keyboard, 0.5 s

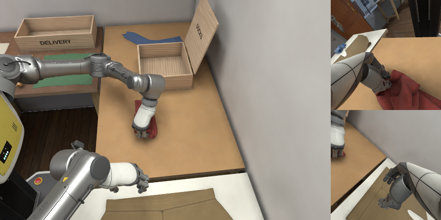R -109 721 313, 0 100 0, 97 0 26, 54, tips 13 16 134, 25 85 136, 7 86 135, -11 86 131. L -92 876 623, 3 100 7, 42 -8 91, 2, tips 16 -35 135, 25 -52 135, 7 -55 136, -11 -52 131. Base. Camera 1697, 1 76 65, 100 -1 0

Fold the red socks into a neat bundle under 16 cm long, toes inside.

R> x1 L> a2 r29 w15 k1 q3 x2
